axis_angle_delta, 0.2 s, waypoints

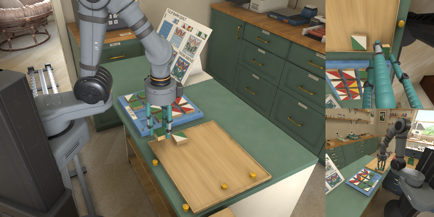R 248 -307 66, 1 0 -100, -100 -5 -1, 54. Base. Camera -411 -568 671, 76 29 -58, 36 -93 0

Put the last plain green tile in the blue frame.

position: 3.0 3.3 0.6; rotation: 0.76 0.48 0.44 0.2; gripper: 4.5
base: 0.0 0.0 0.0
